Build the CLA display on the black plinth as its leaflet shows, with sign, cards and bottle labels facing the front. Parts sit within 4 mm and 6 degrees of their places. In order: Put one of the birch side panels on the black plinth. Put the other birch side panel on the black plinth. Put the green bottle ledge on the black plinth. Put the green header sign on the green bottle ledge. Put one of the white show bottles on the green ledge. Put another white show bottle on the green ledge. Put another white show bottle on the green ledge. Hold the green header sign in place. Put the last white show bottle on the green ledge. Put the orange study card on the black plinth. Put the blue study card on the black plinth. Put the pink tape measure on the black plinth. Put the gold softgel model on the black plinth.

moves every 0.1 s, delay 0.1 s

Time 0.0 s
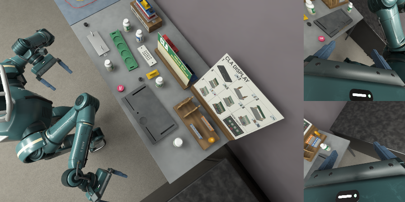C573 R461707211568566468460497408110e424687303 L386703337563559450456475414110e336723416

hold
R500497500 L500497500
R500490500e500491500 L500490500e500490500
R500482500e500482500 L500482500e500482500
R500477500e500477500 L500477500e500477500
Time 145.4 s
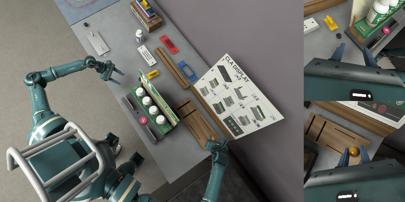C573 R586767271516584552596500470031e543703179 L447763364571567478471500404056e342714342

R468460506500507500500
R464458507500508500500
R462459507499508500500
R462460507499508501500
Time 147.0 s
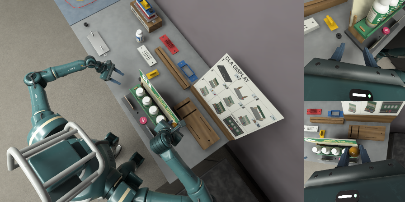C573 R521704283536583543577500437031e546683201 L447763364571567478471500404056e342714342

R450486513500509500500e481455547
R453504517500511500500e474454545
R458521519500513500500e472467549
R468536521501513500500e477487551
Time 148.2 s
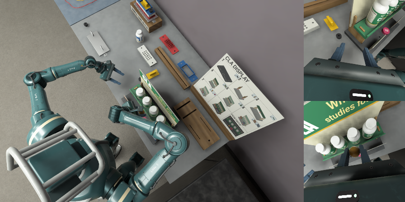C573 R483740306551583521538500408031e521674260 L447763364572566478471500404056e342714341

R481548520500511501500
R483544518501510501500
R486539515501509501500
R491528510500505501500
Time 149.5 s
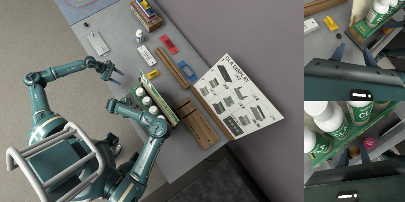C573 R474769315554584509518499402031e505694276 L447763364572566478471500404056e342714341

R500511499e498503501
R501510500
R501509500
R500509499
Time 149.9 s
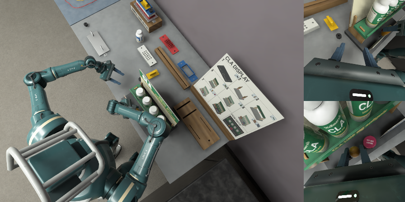C573 R474773315554584509519499402031e504696277 L447763364572566478471500404056e342714341

R500505499
hold
hold
R500500500500500500510
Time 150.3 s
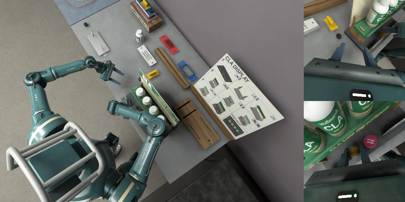C573 R474775315554584509519499402031e504698277 L447763364572566478471500404056e342714341

hold
hold
hold
hold
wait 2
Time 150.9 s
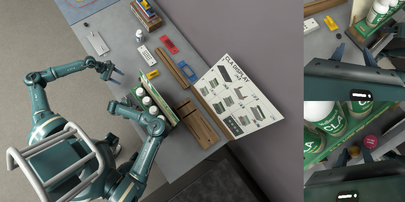C573 R474776315554584509519499402041e504698277 L447763364572566478471500404056e342714341

R494492499
R489482498
R483472497
R482464497500499499500
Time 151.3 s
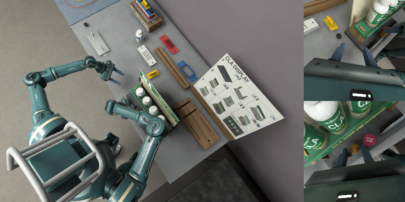C573 R471771315554584509519499402041e503696277 L447763364572566478471500404056e342714341

R487456498500496498500
R497451499500493497500
R514451500501491496500e510458487 L500500500
R528454500502489495500e518453479
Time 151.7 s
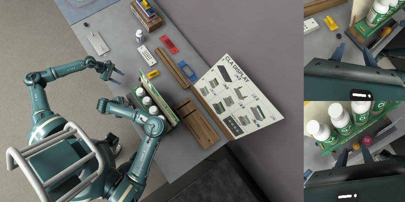C573 R467752314555582513526498403041e501687277 L447763364572566478471500404056e342714341

R537458500502489495500e527460473
R541462500501489496500e531471470
R544465500501490496500
R544467500502490496500
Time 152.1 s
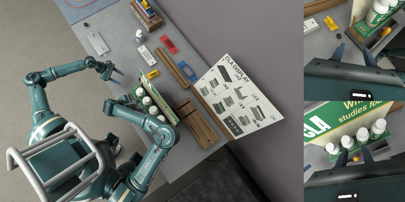C573 R483735314557578525541499409041e511670266 L447763364572566478471500404056e342714341

R544467500502490496500
R545467499503490496540
R546469497503490496540
R547471495503489496540
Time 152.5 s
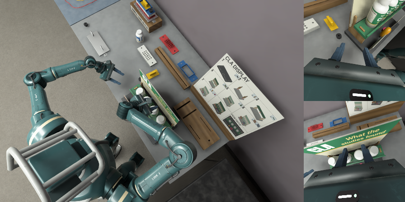C573 R501721313557574536554500416046e525664250 L447763364572566478471500404056e342714341

R547474492503489496540e527498448
R548478488503490496540e525503445
R548482484503490496540e525511441
R548487480503489496533e522518438
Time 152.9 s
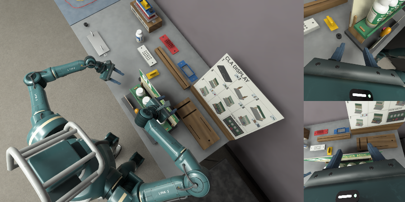C573 R521711309555569548566499425082e536663228 L447763364572566478471500404056e342714341

R548491477503490497500e518523436
R547494475503490497500e513528435
R546496473503490497500e507532437
R546497473504491497500e501533441
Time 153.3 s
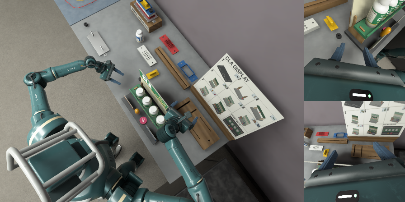C573 R540708299549564559577499436110e543672202 L447763364572566478471500404056e342714341

R544497474504491498500
R541497476503492498500
R532498481502493498500
R522499487502495499500
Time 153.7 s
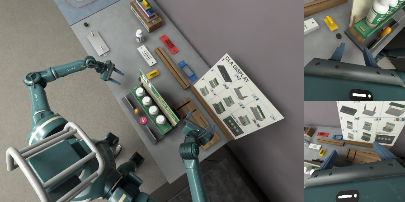C573 R558706288544559568584500446110e542686179 L447763364572566478471500404056e342714341

R511499494
hold
hold
hold
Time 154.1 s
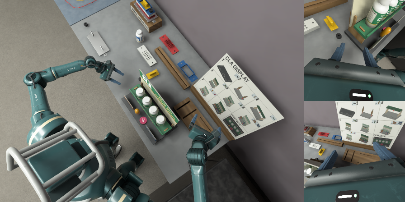C573 R562706286542558570586500449110e540690174 L447763364572566478471500404056e342714341

hold
hold
hold
hold
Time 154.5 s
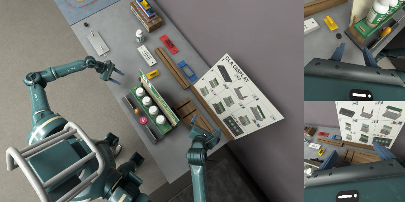C573 R562706286542558570586500449110e540690174 L447763364572566478471500404056e342714341

hold
hold
hold
hold
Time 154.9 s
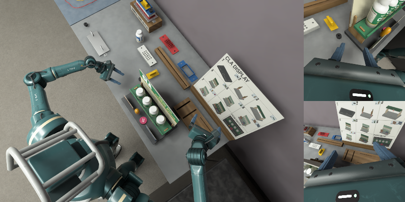C573 R562706286542558570586500449110e541690174 L447763364572566478471500404056e342714341

done
